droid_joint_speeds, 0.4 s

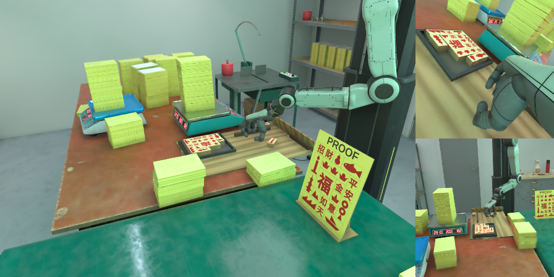R joints 56 -21 106 -9 -43 27, 291 -307 828, 18 -3 -98, 23 -97 7, 19, tips 22 29 128, 23 83 130, 8 52 89, -13 48 80. Torso joints 789. Base. Camera 1111 614 1439, -48 -76 -44, -83 55 -4

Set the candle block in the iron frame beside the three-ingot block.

[0.69, -0.22, 0.18, 0.94, -0.13, -1.43, 0.83, 0.000, 0.000, 0.000, 0.000, 0.000, 0.000, 0.000, 0.000, 0.000, 0.000, 0.000, 0.000, 0.000, 0.000, 0.000, 0.000]
